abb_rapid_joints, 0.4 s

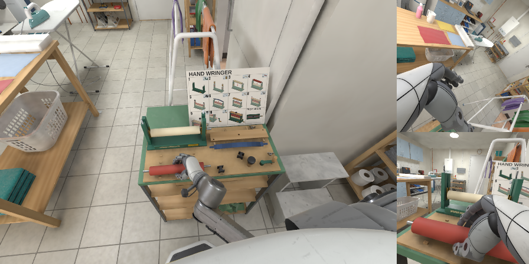R joints -13 8 -37 102 -37 -26 76, 491 -35 49, 39 50 -77, 92 -19 34, 34, tips 14 25 134, 25 74 135, 7 76 135, -11 74 131. L joints 65 82 -22 120 -108 80 -41, 591 240 643, 61 -69 -39, -58 -72 37, 104, tips 9 10 133, 25 -112 135, 6 -113 135, -11 -113 131. Torso joints 884. Base. Head -17 52. Camera 127 -20 755, 59 -18 -79, -29 -96 0
T_ROB_R: MoveAbsJ [-12.7,8.4,-37.5,101.6,-36.7,-26.3,76.0], vmax, fine, tool0;
T_ROB_R: g_MoveTo 34.1;
T_ROB_R: Set_thumb [14.3,24.6,134.1];
T_ROB_R: Set_index [25.2,74.2,135.4];
T_ROB_R: Set_middle [6.7,75.6,135.4];
T_ROB_R: Set_ring [-11.4,73.7,131.0];
T_ROB_L: MoveAbsJ [64.6,81.6,-22.1,119.5,-107.8,79.6,-40.6], vmax, fine, tool0;
T_ROB_L: g_MoveTo 103.7;
T_ROB_L: Set_thumb [8.8,9.9,133.1];
T_ROB_L: Set_index [24.9,-112.5,134.8];
T_ROB_L: Set_middle [6.5,-112.5,135.3];
T_ROB_L: Set_ring [-11.4,-113.3,131.3];
Set_torso [883.5];
Set_base [0.0,0.0,0.0];
Set_head [-17.1,51.7];

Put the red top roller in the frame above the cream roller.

T_ROB_R: MoveAbsJ [-6.3,14.0,-41.8,115.4,-27.7,-42.9,72.7], vmax, fine, tool0;
T_ROB_R: g_MoveTo 19.0;
T_ROB_R: Set_thumb [16.3,56.5,123.9];
T_ROB_R: Set_index [23.2,58.2,130.3];
T_ROB_R: Set_middle [5.8,66.5,132.4];
T_ROB_R: Set_ring [-11.4,71.3,130.3];
T_ROB_L: MoveAbsJ [64.5,81.7,-22.1,119.6,-107.8,79.5,-40.6], vmax, fine, tool0;
